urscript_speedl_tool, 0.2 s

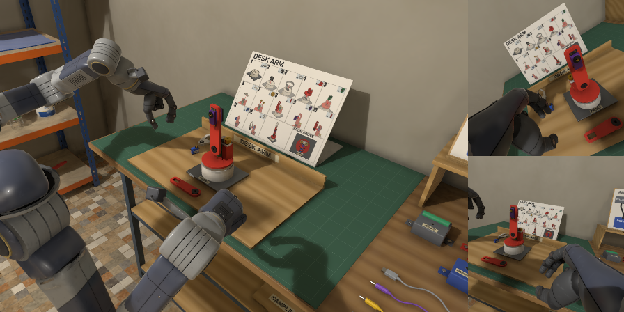R -32 514 557, -20 80 57, 65 -32 69, 21, tips 16 29 124, 24 65 125, 6 65 125, -10 40 66, -22 39 60. L -192 469 893, 12 99 -8, -66 2 -75, 36, tips 15 -21 124, 24 -73 125, 7 -72 125, -10 -40 67, -22 -39 60. Base. Camera 657, 2 55 84, 100 -3 0

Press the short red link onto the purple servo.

speedl(in_tool([0.001, -0.007, -0.005, -0.05, 0.03, 0.06]), a=5) # right
rq_move(198) # right
set_thumb([0.000, 0.000, 0.000]) # right
set_index([0.000, 0.000, 0.000]) # right
set_middle([0.000, 0.000, 0.000]) # right
set_ring([0.000, 0.000, 0.000]) # right
set_little([0.000, 0.000, 0.000]) # right
speedl(in_tool([0.164, 0.016, 0.197, -0.17, -0.27, -0.06]), a=5) # left
rq_move(159) # left
set_thumb([0.000, 0.000, 0.000]) # left
set_index([0.000, 0.000, 0.000]) # left
set_middle([0.000, 0.000, 0.000]) # left
set_ring([0.000, 0.000, 0.000]) # left
set_little([0.000, 0.000, 0.000]) # left
set_base([0.000, 0.000, 0.00])
